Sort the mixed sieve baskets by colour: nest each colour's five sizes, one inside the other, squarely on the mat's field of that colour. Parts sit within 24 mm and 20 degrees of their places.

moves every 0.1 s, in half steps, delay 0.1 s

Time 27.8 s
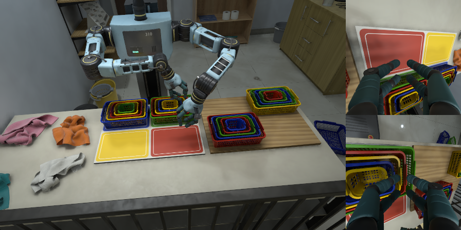C543 R500665462542591503591458507011t519486632i519514631m481514631r481486631e400615457 L501665415458591497409458493013t519514631i519486631m481486631r481514631e557616486

B500512500
B500521500
B500530501
B500538501
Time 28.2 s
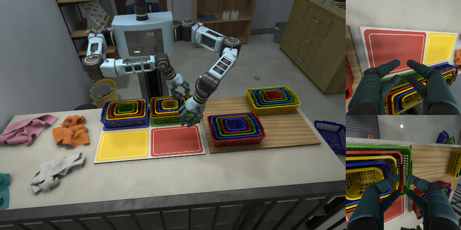C543 R503665463542591503590458507011t519486632i519514631m481514631r481486631e405615458 L505665415459591497409459493013t519514631i519486631m481486631r481514631e562615487

B500545501
B499550500
B499555500
B500559501
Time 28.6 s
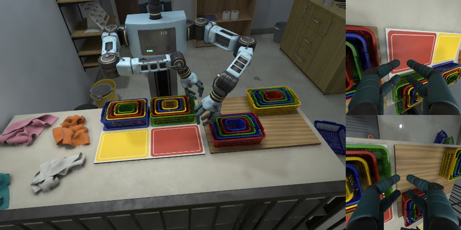C543 R525665464542591503590458507011t519486632i519514631m481514631r481486631e429615460 L527665417458591497409458492013t519514631i519486631m481486631r481514631e586615489

B500562501
B500563501
B499563501
B499562501
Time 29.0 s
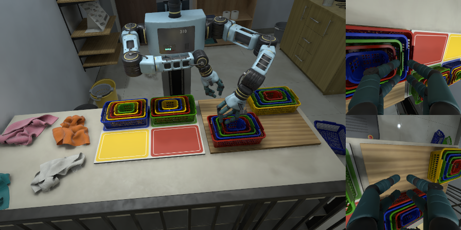C543 R552665467542591503590458507011t519486632i519514631m481514631r481486631e456615462 L554665420458591496410458492013t519514631i519486631m481486631r481514631e612616492

B499559501
B500555501
B500550501
B500544500
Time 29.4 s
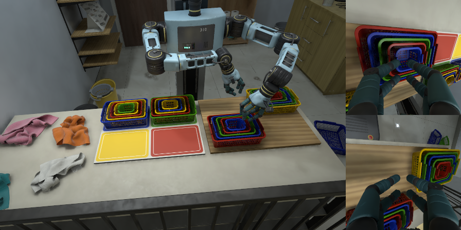C543 R574665469542591503590458508011t519486632i519514631m481514631r481486631e474615463 L576665422458591496410458492013t519514631i519486631m481486631r481514631e631615494

B500536500
R494498503 B500528500
B500520500
B500511500
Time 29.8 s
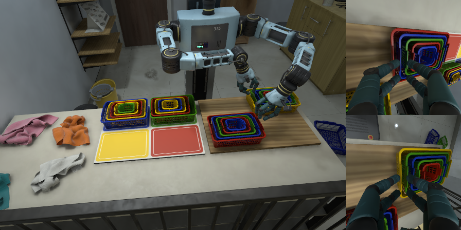C543 R590665470542591504590458508011t519486632i519514631m481514631r481486631e489615465 L592665423458591496410458492013t519514631i519486631m481486631r481514631e646615495

hold
hold
hold
hold
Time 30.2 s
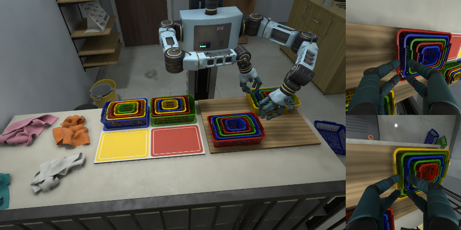C543 R592665470542591504590458508011t519486632i519514631m481514631r481486631e492615465 L594665423458591496410458492013t519514631i519486631m481486631r481514631e649615495

hold
hold
hold
hold
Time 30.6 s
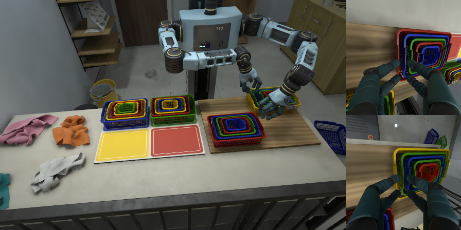C543 R592665471542591504590458508011t519486632i519514631m481514631r481486631e493615465 L594665423458591496410458492013t519514631i519486631m481486631r481514631e649616495

hold
hold
hold
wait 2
R496516498 L497514500
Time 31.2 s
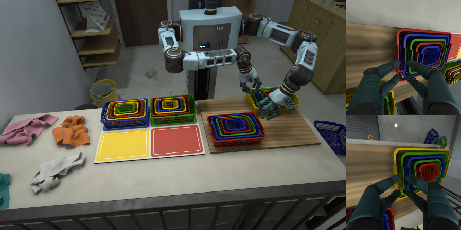C543 R592665471542591504590458508011t519486632i519514631m481514631r481486631e493615465 L594665423458591496410458492013t519514631i519486631m481486631r481514631e649615495

R496532496 L496530498
R496548493500502500500 L496546498500502500500
R496552493 L497550497
R495546494 L499546499
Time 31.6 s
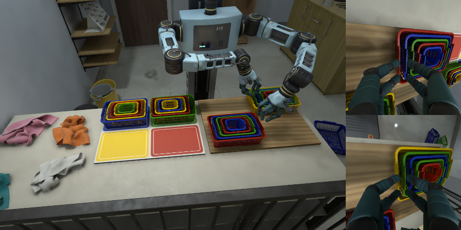C543 R592669470542591504590458508011t519486632i519514631m481514631r481486631e492617465 L594669423458591496410458492013t519514631i519486631m481486631r481514631e649617495

R496536498 L497534500
R501524501 L493524501
R506514503 L489514502
R503514503 L490514501
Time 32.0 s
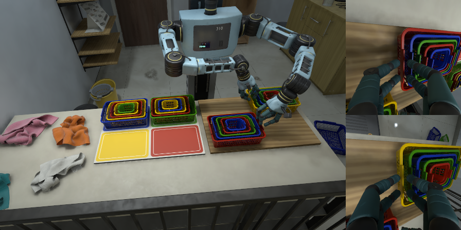C543 R592676469542591503591458507011t519486632i519514631m481514631r481486631e493621465 L593675423458591497410458493013t519514631i519486631m481486631r481514631e648620494

R500516503 L496516501
R499520501 L496520501
R501522501 L496522501
R503522503 L493522501
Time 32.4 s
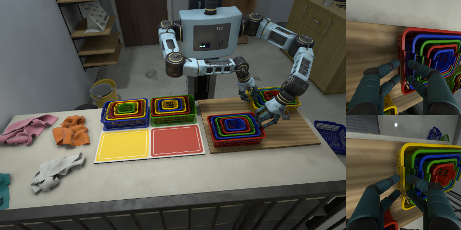C543 R592678469542591503591458507011t519486632i519514631m481514631r481486631e493622466 L593678422458591497410458493012t519514631i519486631m481486631r481514631e647621494

R503522503 L493520501
R501516501 L494514503
hold
L497504503
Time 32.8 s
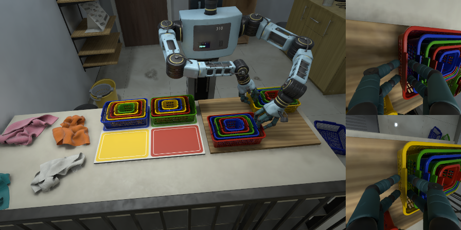C543 R593681469542591503591458507011t519486632i519514631m481514631r481486631e494623466 L592681422458591497410458493012t519514631i519486631m481486631r481514631e647622494

hold
Rt500506500i500496500m500495500r500505500 Lt500495500i500505500m500505500r500495500
hold
Rt500506500i500496500m500494500r500505500 Lt500495500i500505500m500505500r500495500
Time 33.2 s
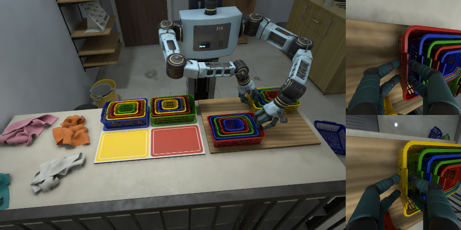C543 R593682469542591503590458507010t519487632i519513631m481513631r481487631e494624466 L592682422458591497410458493011t519513631i519486631m481487631r481513631e647622494

Rt500506499i500495500m500494500r500505500 Lt500495500i500506500m500505500r500495500
Rm500499499r500505500 Lt500501500i500505500m500505500r500499500
Rt500502499i500499500m500497499r500501500 Lt500499499i500502499m500501499r500498499
Rt500510495i500487493m500484492r500512493 Lt500490495i500513493m500513493r500485493
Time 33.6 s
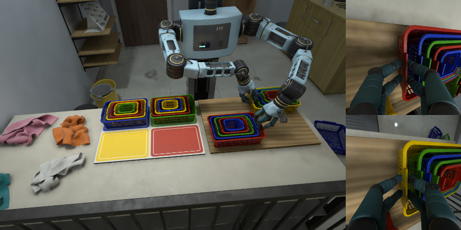C543 R593682469542591503591458507000t519493632i519509632m481510632r481493631e494624466 L592682422458591497410458493001t519510631i519493632m481493632r481509632e646622494

Rt500518490i500474484m500472483r500524485 Lt500481490i500524484m500524484r500473483
Rt500523485i500467476m500465475r500531477 Lt500477486i500531477m500531477r500466476
Rt500522486i500468478m500466476r500530479 Lt500479487i500530478m500531478r500468477
R497496503500500497500r500529480 L497496503500500503500i500529479m500530479
R497492503500500492500r500528480 L499492501500500508500i500529480
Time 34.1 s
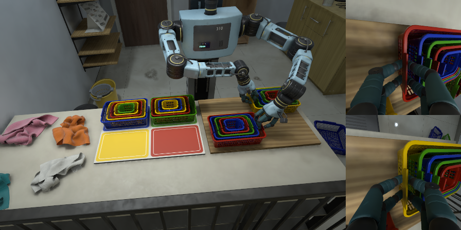C543 R593682469542591503591458507000t519496630i519508630m481507631r481496629e494624466 L592682422458591497409458493000t519507630i519495630m481495629r481507630e646622494

R497488503502500484500 L500486503498500516500
R496478501502500476500 L501478501496500523500
R494468503502500470500 L501468501496500528500
R494450503502500470500e449500496 L500450503498500530500
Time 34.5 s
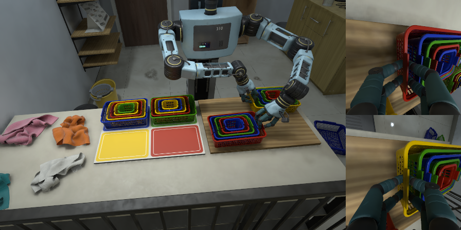C543 R593679469550586504586450507000t519496630i519508631m481508631r481496629e489625466 L592679422450587496414450493000t519507630i519495630m481495629r481507631e648623496

R494430503502500473500t500520488i500467476m500466475 L501428501498500527500
R496404501501500480500 L500402503499500520500m500529480
R491388503 L494386503498500513500
R469398502 L472398502i500528481m500528481r500467476
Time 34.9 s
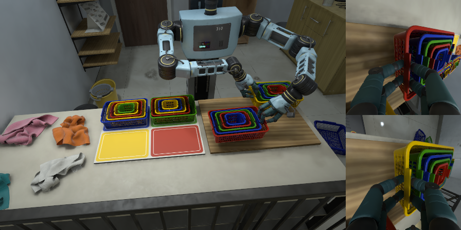C543 R593669469559581504581441506000t519496629i519509631m481508631r481496629e484623465 L592669422441581495419441493000t519508630i519495629m481495629r481508631e650622497

R439422499502500496500 L441422498
R401452494r500527481e402484507 L403452495
R373474490e376490517 L372474492
R353488490 L352486491
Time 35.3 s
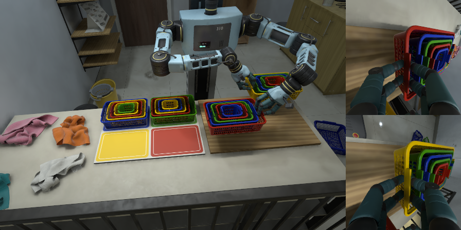C543 R584658468560580505580440506000t519496629i519509631m481508631r481496629e476618465 L583658422440580495420440493000t519508630i519495629m481495629r481508631e649618495

R346496491 L345492492e427494440
R343500493t500519489r500527482 L345496492
R343500493 L343496491
R343500493 L343498491
